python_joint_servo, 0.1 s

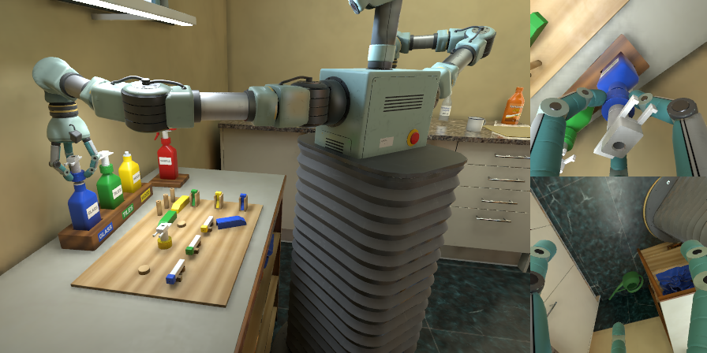R joints 0 116 15 126 -93 104 96, 306 -387 312, 0 0 -100, 0 100 0, 142, tips 0 -82 147, 71 41 147, -71 41 147. L joints 91 85 -79 58 -139 124 60, 334 734 198, -1 1 -100, -65 76 1, 30, tips 0 21 147, 20 -12 146, -21 -12 146. Torso joints 393. Base. Camera -569 703 494, 80 -48 -36, -51 -86 2
right.servo_j([-0.003, 2.019, 0.267, 2.202, -1.629, 1.815, 1.679])
right.gripper.move(0.142)
right.move_thumb(0.000, -0.082, 0.147)
right.move_index(0.071, 0.041, 0.147)
right.move_middle(-0.071, 0.041, 0.147)
left.servo_j([1.582, 1.478, -1.385, 1.004, -2.434, 2.157, 1.043])
left.gripper.move(0.030)
left.move_thumb(0.000, 0.021, 0.147)
left.move_index(0.020, -0.012, 0.146)
left.move_middle(-0.021, -0.012, 0.146)
torso.move(0.393)
base.move(0.000, 0.000, 0.000)

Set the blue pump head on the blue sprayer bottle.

left.servo_j([1.531, 1.487, -1.386, 1.017, -2.368, 2.087, 1.091])
left.gripper.move(0.015)
left.move_thumb(0.000, 0.011, 0.142)
left.move_index(0.009, -0.005, 0.140)
left.move_middle(-0.008, -0.004, 0.140)
